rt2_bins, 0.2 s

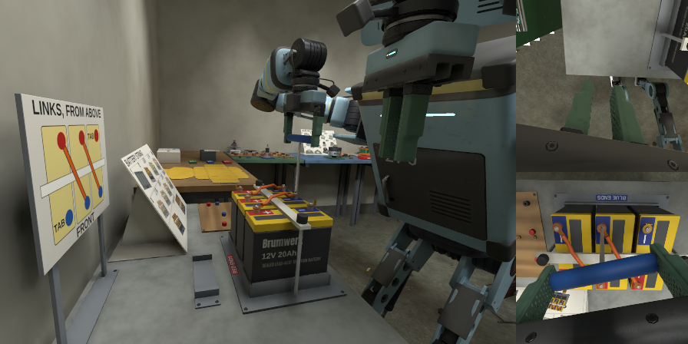R 368 -160 320, 0 -1 -100, -8 100 -1, 99. L 470 176 332, -1 0 -100, -34 -94 1, 20. Base. Camera 751 364 352, -44 -88 -19, -90 44 5

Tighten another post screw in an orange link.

0 128 128 128 129 128 39 48 128 128 128 128 128 128 209 128 128 128
